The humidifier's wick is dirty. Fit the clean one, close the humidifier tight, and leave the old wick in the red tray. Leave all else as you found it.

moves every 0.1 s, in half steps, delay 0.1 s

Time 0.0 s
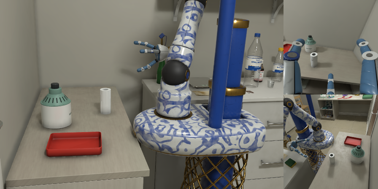C517 R497569640403507477481537591142t500418647i571541647m429541647e556503601

hold
R493502496498496496500t500506500i495497500m505497500
R482506492493490491500t500512500i490494500m510494500
R470510487489484487500t500511500i490494500m510494500
R462512482485480482500t500509499i491495499m509495499
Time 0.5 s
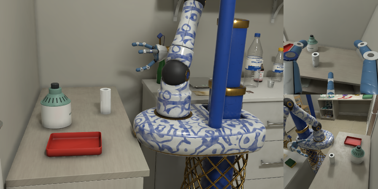C517 R495570638404510472479540589129t500427647i563536647m437536647e555502601

R457514479483478478500t500506500i491495500m509495500
R454514475483478474500t500505500i490495500m510495500
R457512474486478473500t500506500i490494500m510494500
R457512474487478471500t500507500i490494500m510494500
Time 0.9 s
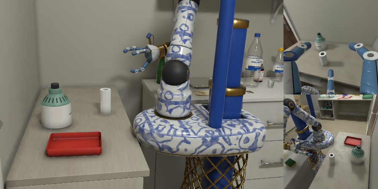C517 R486574633413521456473555579106t500436647i551530647m449530647e549502604

R457512474487480471500t500508500i490494500m510494500
R457510474490480471500t500508500i490494500m510494500
R460508474492482470500t500508500i490494500m510494500
R460508474493482468500t500508500i490494500m510494500
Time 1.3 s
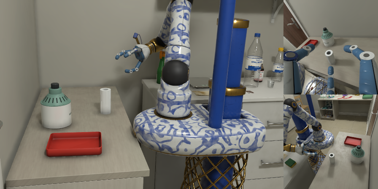C517 R476577627428535440475568569078t500447647i538522647m462522647e540502605

R458508473493484468500t500508500i490494500m510494500
R459506471496484467500t500511500i495497500m505497500
R459504471499484467500t500512500i496498500m504498500
R460504469502486466500t500512500
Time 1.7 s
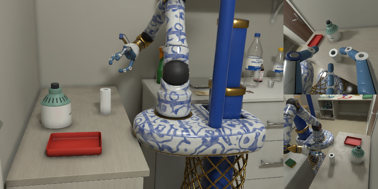C517 R469578621444546431483574564058t500458647i530517647m470517647e534501604

R459504471503486464500t500503499i493496498m507496498
R457502470505488464500t500510497i484491494m516491494
R457502470509490466500t500503499i498499499m502499499
R457500467510490467500t500508498i495497498m505497498
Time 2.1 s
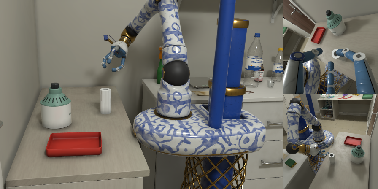C517 R460580614467562429498575566033t500470645i519511644m481511644e523500601

R455498466514490469500t500498502i509505503m491505503
R451498464517492468500
R450496463518494469500e465498481
R448496462522496471500e463500480
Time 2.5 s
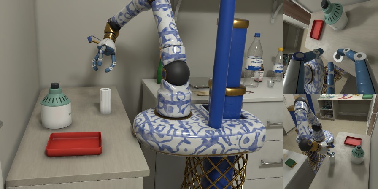C517 R451580607488575435510566574046t500468647i527515646m473515646e514500598

R446496458525496473500
R441494454529498475500
R439492450531500479500
R437492446534502483500
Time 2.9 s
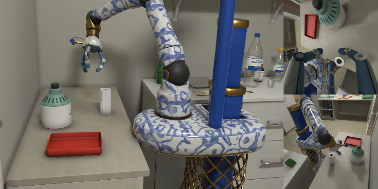C517 R441579599503586449519550584048t500468647i528516646m472516646e508500594

R435492438535502488500
R431492431536504491500
R431490424537506496500
R431492420536506503500
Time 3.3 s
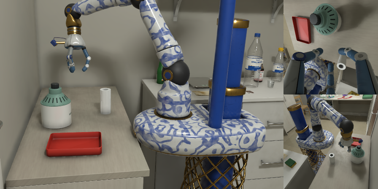C517 R427578587510595471524525594048t500468647i528516646m472516646e499501585

R434492412534506509500
R441494411531508511500
R453494423523506512500
R465496442516504512500
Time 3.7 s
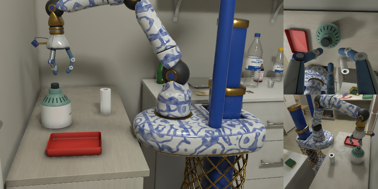C517 R414577569505600494528504596048t500468647i528516646m472516646e492501573

R481498465509502508500
hold
R499500497
hold
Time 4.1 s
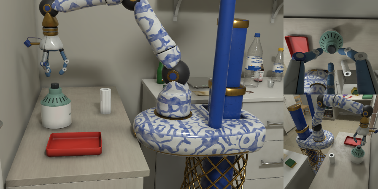C517 R410577563500600500529500596048t500468647i528516646m472516646e490501568

hold
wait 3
R503506502500510500500
R506512506500520500500
R508520507500530500500e506498506
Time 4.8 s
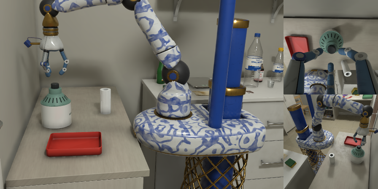C517 R410577564500600500534500594048t500468647i528516646m472516646e491501568

R506524506500534500500
R504522505500536500500
R502518501499538502500
R500516500499538502500
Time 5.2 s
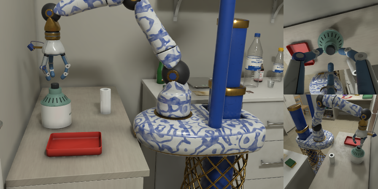C517 R411582565500600500556500583048t500468647i528516646m472516646e491501568

R500516500500538500500
R500516500500538500500
R500516500500536500500
R500520500500524500500
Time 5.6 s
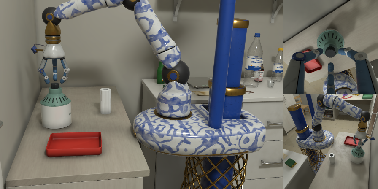C517 R411585565500600500574500567048t500468647i528516646m472516646e491501567

R500524500500514500500
R500516500
hold
hold
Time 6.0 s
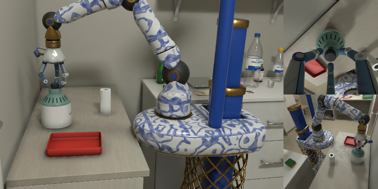C517 R411589565500600500582500557048t500468647i528516646m472516646e489502567

hold
Rt500506500i496498500m504498500
hold
Rt500506500i496498500m504498500
Rt500506500i496498500m504498500
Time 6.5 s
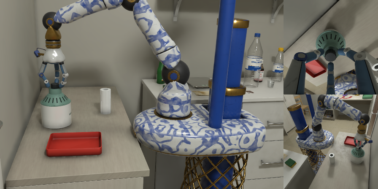C517 R411589564500600500582500557041t500473647i525515646m475515646e489501567

Rt500506500i496498500m504498500
Rt500506500i496498500m504498500
Rt500500499i496497500m504497500
Ri496497500m504497500
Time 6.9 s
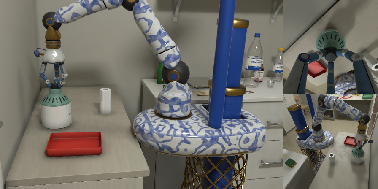C517 R411589564500600500582500557031t500478648i521512646m479512646e489501567

Ri500499500m504497500
Rt500506498i496498498m504498498
Rt500512496i490495495m509495495
Rt500512496i488494494m511495494
hold
Ri489493495m511494495
hold
Rt500511496
Rm512493494
R502500501500492500500i488492494
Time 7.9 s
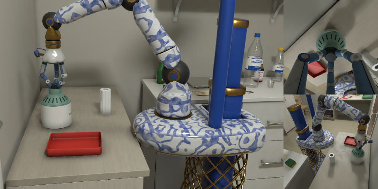C517 R411589564500600500582500557026t500479646i518511646m482510646e489501567

R502500501500476500500t500512495
R502502501500454500500i487491493m513492493
R502502501500428500500t500514494i485491492m515492492
R502502501500406500500
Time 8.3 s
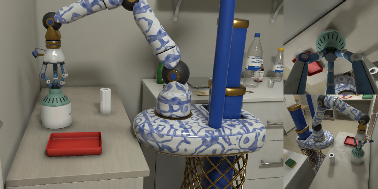C517 R411589564500600500571501570026t500479647i518510646m482510646e490502567

R502502501503396499500
R502502501503394499500
R501504503501392498500
R501502503500390500500
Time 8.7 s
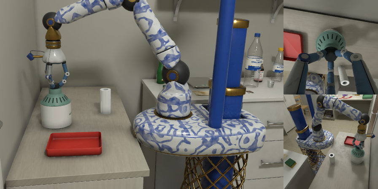C517 R411589564500600500508500600026t500479646i518510646m483510646e490502570

R501502503500390500500
R501504503501392498500
R501504503501392498500
R501502503500390500500
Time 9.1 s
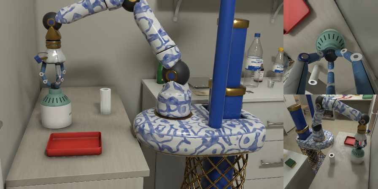C517 R411589565500600500435500576026t500479646i519511646m483511646e489503574

R501502503500392500500m513490493
R501504503501390498500
R499504502501392498500
R499504502500392500500
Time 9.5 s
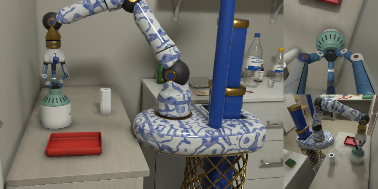C517 R411589565500600500400500497026t500480646i519511646m483511646e489504579

R501504503500392500500
R501504503502392501500
R499502502502390501500
R500504500501390498500
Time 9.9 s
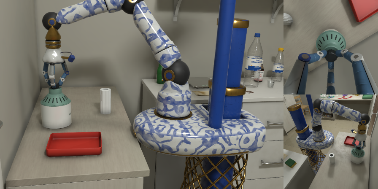C517 R411589565500600500425500434026t500480646i518512646m482511646e489506582

R500504500501390498500t500512495i485489492m515490492
R500504500500390500500
R502504501500392500500
R502504501501392498500
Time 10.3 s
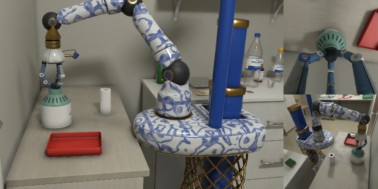C517 R411589565500600500494500400026t500480646i518511646m482511646e488508587

R502504501501392498500
R502504501500390500500
R502504501500392500500
R502504501501392498500
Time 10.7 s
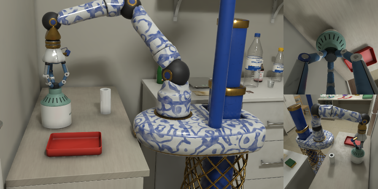C517 R411589564500600500567500426026t500480646i517511646m481510646e487511592

R502504501501390498500
R502504501500392500500
R502504501500392500500
R502502501501414498500i487490493m517492492
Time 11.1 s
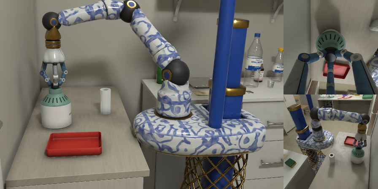C517 R411589564499600500600501495026t500479646i517511646m481510646e486515597

R502502501501456498500
hold
hold
Rt500510496i489493495m512494494
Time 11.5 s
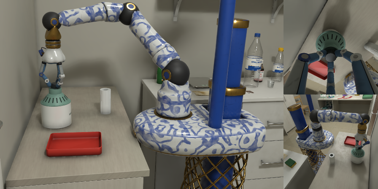C517 R411589564499600500594500533026t500479647i518510646m482510646e485518600

R500502500t500504499i496497499m504498499
Rt500499500i501500500m499500500
R500502500498506499500t500499500i501501500m499501500
R500502500498512499500t500498500i501501500m499501500
R500502500500524500500t500498500i502501500m498501500
R500500500500556500500t500494500i505503500m495503500
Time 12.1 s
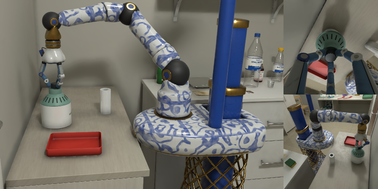C517 R411589564500600499596500528031t500476647i520511646m480511646e485517599

R500500500500590500500m495503500e506482482
R500498500500608500500
R500500500500612500500
R500498500500614500500
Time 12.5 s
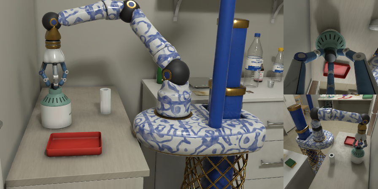C517 R411589564500600500597500474041t500471647i524514646m476514646e486514596

R500498500500614500500
R500498500500612500500e508482475
R500500500500612500500
R500500500500610500500
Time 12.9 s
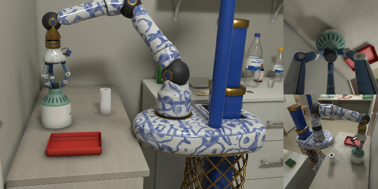C517 R411589565500600500546500411042t500470647i525514646m475514646e487510589

R500500500499610502500
R500500500500612500500
R500498500500612500500
R500498500500612500500e504490477
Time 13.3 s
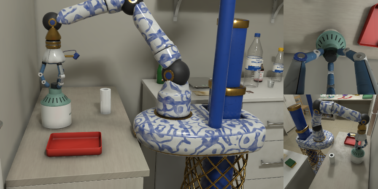C517 R411589565500600500467500405042t500470647i525514646m475514646e488506583

R502500501500610500500
R500500500500612500500
R499500497499612502500
R500500500499612502500
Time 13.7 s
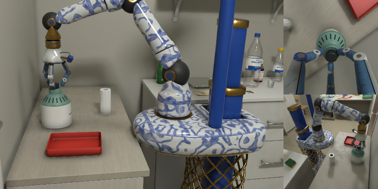C517 R411589564500600500405500469042t500470647i525514646m475514646e489504576

R501498503500612500500
R500500500500614500500e500496484
R500500500500614500500
R500500500499610502500
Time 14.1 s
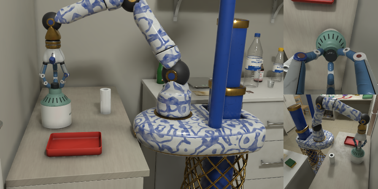C517 R411589564500600500408500540042t500470647i525514646m475514646e489503573

R500498500499610502500
R501498498500614500500
R500500500498604499500
R500500500500566500500
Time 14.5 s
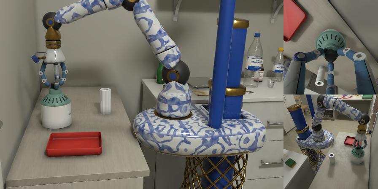C517 R411589564500600500475500597042t500470647i525514646m475514646e489502568

R502500501500526500500
hold
hold
Rt500504499i498499500m502499500
